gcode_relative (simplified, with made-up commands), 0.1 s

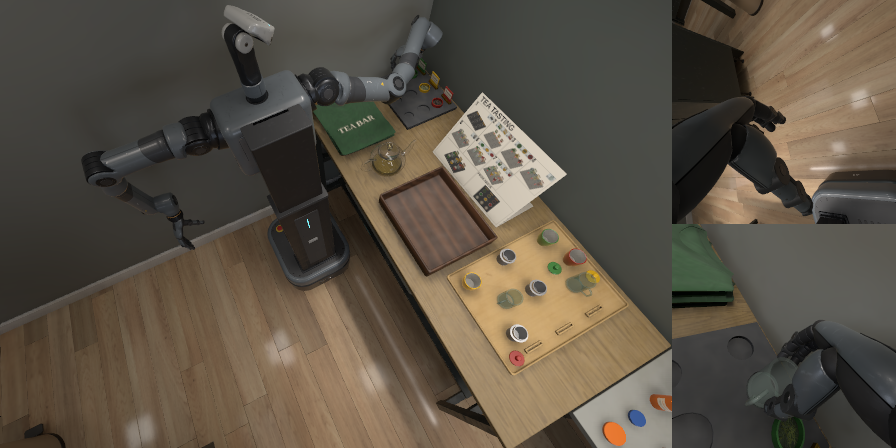R 296 -733 928, -1 0 -100, 88 48 -1, 54, tips 16 9 124, 26 79 125, 6 80 125, -14 43 56. L 97 473 682, -15 -50 -85, 44 -80 40, 96, tips 17 13 122, 29 -106 123, 6 -107 125, -18 -107 121. Base. Camera -730 110 2000, 38 -16 -91, -46 -89 -4

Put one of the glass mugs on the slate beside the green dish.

T1 G91 G1 X0.0 Y-0.1 Z8.0 A0.0 B0.0 C0.0 S69.5
T1 M100 (thumb) 0.5 -2.8 0.0
T1 M100 (index) 0.6 4.3 0.1
T1 M100 (middle) 0.0 3.7 0.0
T1 M100 (ring) -0.1 -1.5 3.0
